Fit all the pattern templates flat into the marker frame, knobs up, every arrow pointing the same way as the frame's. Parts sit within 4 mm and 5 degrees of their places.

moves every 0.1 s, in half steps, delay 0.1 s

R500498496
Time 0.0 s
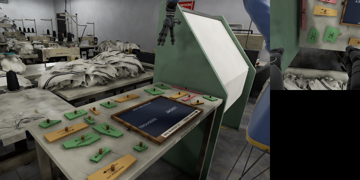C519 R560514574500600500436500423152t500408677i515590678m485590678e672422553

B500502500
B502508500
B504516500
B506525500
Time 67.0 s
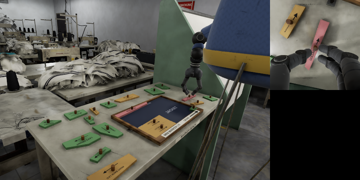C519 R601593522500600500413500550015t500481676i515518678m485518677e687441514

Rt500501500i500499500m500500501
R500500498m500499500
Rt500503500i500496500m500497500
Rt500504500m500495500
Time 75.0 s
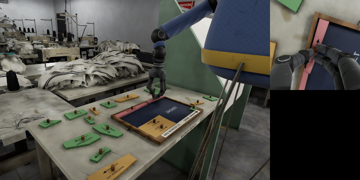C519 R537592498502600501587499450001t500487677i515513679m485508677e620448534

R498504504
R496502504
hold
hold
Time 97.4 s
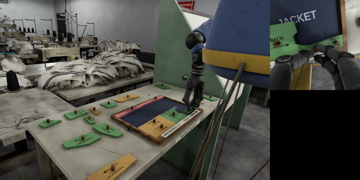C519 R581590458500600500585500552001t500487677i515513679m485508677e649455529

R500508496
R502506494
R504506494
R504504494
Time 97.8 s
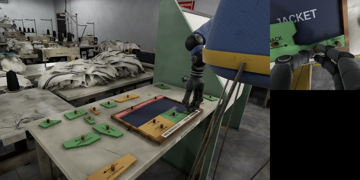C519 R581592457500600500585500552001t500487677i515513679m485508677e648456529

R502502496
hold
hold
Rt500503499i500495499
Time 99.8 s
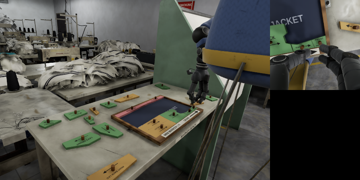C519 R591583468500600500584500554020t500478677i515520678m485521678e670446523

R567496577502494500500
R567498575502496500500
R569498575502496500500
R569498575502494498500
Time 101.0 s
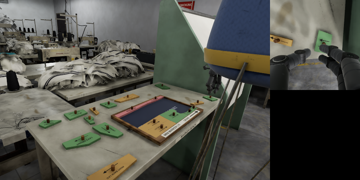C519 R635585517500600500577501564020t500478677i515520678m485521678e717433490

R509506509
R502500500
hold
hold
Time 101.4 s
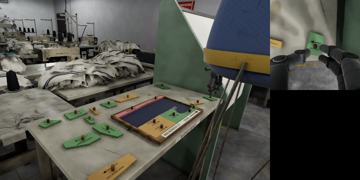C519 R639588521500600500577500564020t500478677i515520678m485521678e718432490

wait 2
R498496498
hold
R498496496
hold
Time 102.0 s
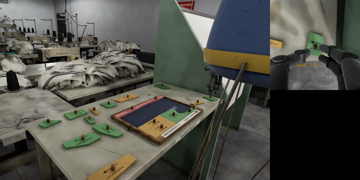C519 R639588521500600500577500564020t500478677i515520678m485521678e717432490

hold
R500506498
R500516498t500504500i500496500m500496500
R500524498t500503499i500498499m500498499
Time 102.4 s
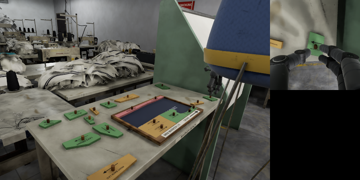C519 R638589521500600500577500564020t500478677i515520678m485521678e717432491

R502524496t500503500i500497500m500497500
R500520496t500502499i500498499m500498499
R500514496t500501500i500499500m500499500
Rt500502500i500498500m500498500
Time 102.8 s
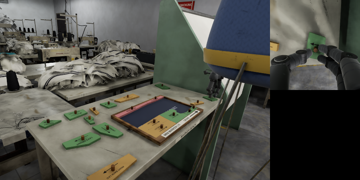C519 R639594521500600500577500564013t500482676i515517678m485517678e714433494

Rt500499500i500501500m500501500
Rt500502500i500499500m500498500
Ri500497500m500497500
Rt500504500i500496500m500496500
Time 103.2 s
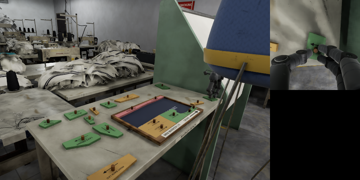C519 R639595521500600500577500564011t500483676i515517678m485516678e714433494

R500498498i500496500m500496500
Rt500504500i500496500m500496500
Rt500499500i500501500m500496500
Ri500501500m500496500
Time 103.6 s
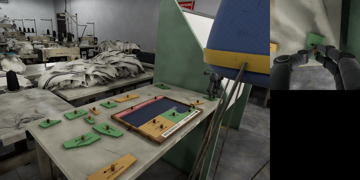C519 R639595521500600500577500564004t500486676i515513678m485512678e713433494

Rt500498500m500496500
Rt500503499i500497499m500500499
Rt500505499i500496499m500500499
hold
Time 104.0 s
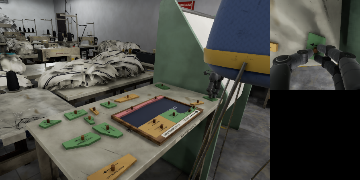C519 R639595521500600500577500564003t500485676i515514678m485509677e714433494

R500490496t500503499
R500482496i500496499
R500472498m500499500
R498462498
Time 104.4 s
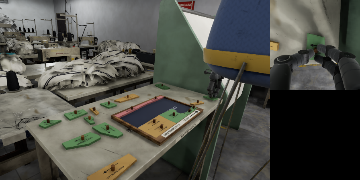C519 R639593521500600500577500564002t500487676i515514678m485509677e714433493

R498458498e517498479
R500464498e517500483
R500478498e507502490
hold
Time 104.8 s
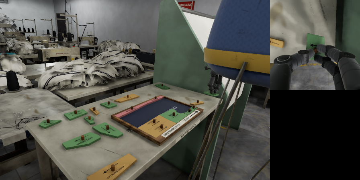C519 R639586521500600500577500564001t500487676i515513678m485508677e718432489

hold
hold
R494484496500504500500
R488472493500512500500
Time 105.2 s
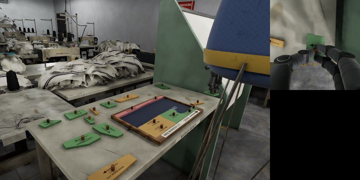C519 R639585521500600500577500564001t500487676i515513678m485508677e719432489

R479472490500524500500
R469480490500532500500
R463488489500536500500
R463496489500538500500
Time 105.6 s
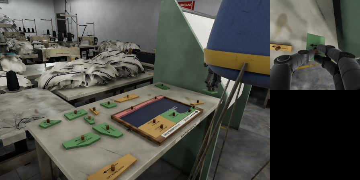C519 R633580520499600500588500548001t500487676i515513678m485508677e718432489

R463498489500538500500
R463498487500538500500
R463496487500538500500
R463496487502540500500
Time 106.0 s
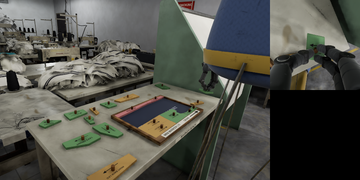C519 R625581518500600500598500521001t500487676i515513678m485508677e713433495

R463496487502538500500
R463496487500538500500
R463496489500538502500
R461498489500538502500
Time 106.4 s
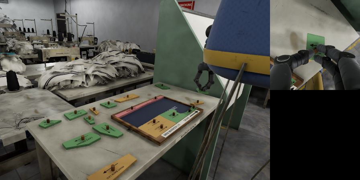C519 R617581516500600501600500492001t500487676i515513678m485508677e707435500

R463498487500538500500
R463496487502538500500
R463496487502538500500
R463496487500538500500
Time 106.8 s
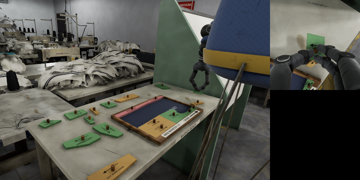C519 R609581514500600502593501464001t500487676i515513678m485508677e701436505

R463496489500540500500
R461496489500540500500
R463498487500538500500e464502528
R463498487502538500500
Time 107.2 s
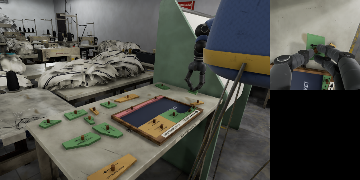C519 R600581512500600501579501439001t500487676i515513678m485508677e694438510

R461496489502540500500
R461498487500540498500
R463496489500538500500
R463496487500538500500
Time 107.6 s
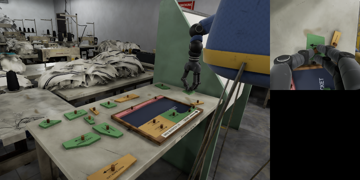C519 R592581510501600502558501419001t500487676i515513678m485508677e685439516

R465496488500538500500
R463496487500538500500
R461496489502538500500
R463498489502538498500
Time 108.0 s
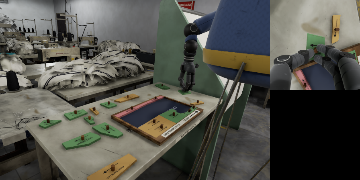C519 R584580508502600502533501406001t500487676i515513678m485508677e676440520

R463498487500538498500
R463496487500540500500t500502500i500495498e457500517
R463496489500540500500e459502515
R461496489500538500500e461508513
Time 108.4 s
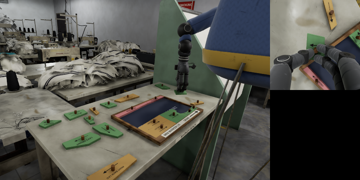C519 R576581507503600502504501400001t500487676i515513678m485508677e666441525

R463498487500538500500e463510511
R463496487500538500500e463506511
R463496487500538500500e463504511
R463496489500538500500
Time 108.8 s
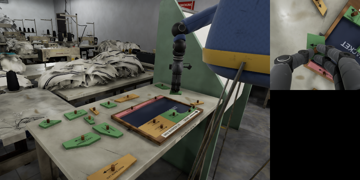C519 R568581505504600500475501403001t500487677i515513678m485508677e657443528

R463496489500538500500
R463498487500538498500
R465500488500538498500
R467504490500536500500
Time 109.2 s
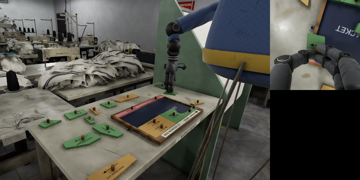C519 R560581503505600499449502414001t500487677i515513678m485508677e648444530

R476522492500526500500
R486536493500514500500
R492534495e484516501
R498522498502502502500e492506499
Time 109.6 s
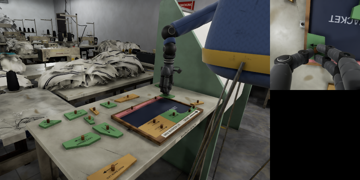C519 R555587502505600498435502424001t500487677i515513678m485508677e641448532

R500508498e502504498
hold
R502498496500500500500
hold
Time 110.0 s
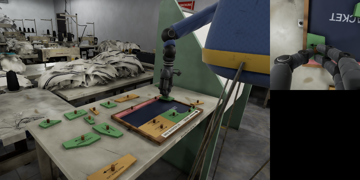C519 R555589502504600499435502424001t500487677i515513678m485508677e640449532

hold
hold
R500500496502500498500
R498506496504500498500
R498510498
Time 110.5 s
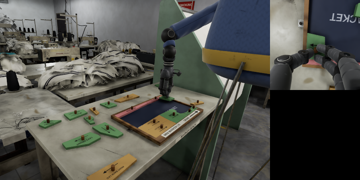C519 R555590502505600500435503424001t500487677i515513678m485508677e640449532

R500510498
R502508500
R502506502
R500504502
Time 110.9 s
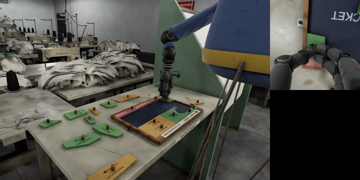C519 R555592502505600500435504424001t500487677i515513678m485508677e638450532

R500502498
R500500498
Ri500496499
R498498498
hold
Rt500502499i500497499
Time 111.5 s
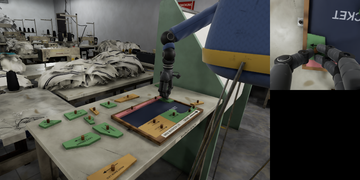C519 R555593503505600500435504424001t500487677i515513678m485508677e638451532

Rt500501500i500499500
Rt500499500i500501500m500501500
Rt500498500i500503500m500503500
Rt500496500i500504500m500504500
Rm500504500
Ri500502500
Ri500501500m500504501
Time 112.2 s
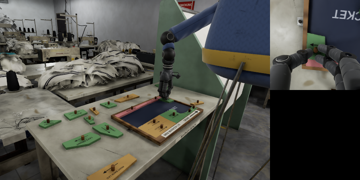C519 R555593503505600500435504424008t500483677i515517678m485511677e638451532

R502494496t500497500i500503500m500507501
R500482496t500496500i500503500m500507501
R496468496
R476452492500508500500m500503500
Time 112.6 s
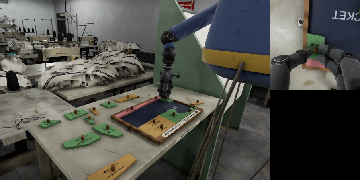C519 R555592503505600500435503424015t500480677i515519678m485517678e639450532

R453446485500516500500e467484508
R425462477500524500500m500501500e433490511
R404484469500532500500
R394494467502536500500
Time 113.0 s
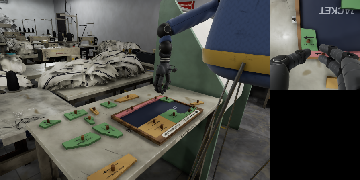C519 R546583500504600500427503432019t500478677i515520678m485520678e631448533

R394496467500536502500
R396496467500536502500
R396496467502536502500e402516493
R394498465502534502500e401516489
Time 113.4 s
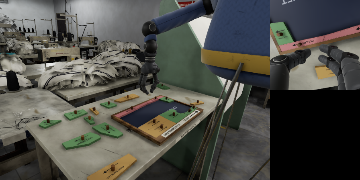C519 R523583494504600499411503454019t500478677i515520678m485520678e609452534

R394496467502534504500e407516486
R394498467500536504500e409518482
R396498467500536502500
R396496467502534502500
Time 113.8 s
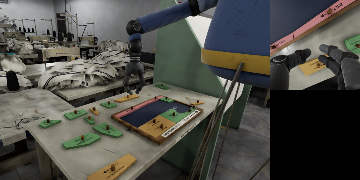C519 R499583487502600499402502479019t500478677i515520678m485520678e587455531

R396498467502534502500
R398508467502534502500
R404518469502532502500e418524464
R431522477502524502500
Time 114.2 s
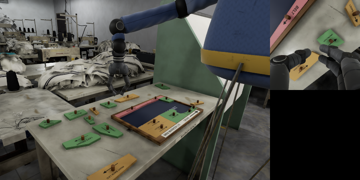C519 R477584480501600499400501505019t500478677i515520678m485520678e567460524

R461516487502514502500
R486508493502506502500
R496500496
hold
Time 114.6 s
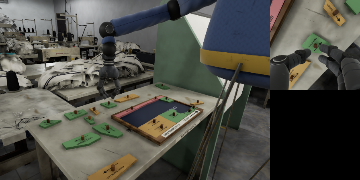C519 R466588478501600499401501517019t500478677i515520678m485520678e557463519

hold
R500506498
R500518498t500503500i500497500m500497500
R500526498t500503499i500497499m500499500
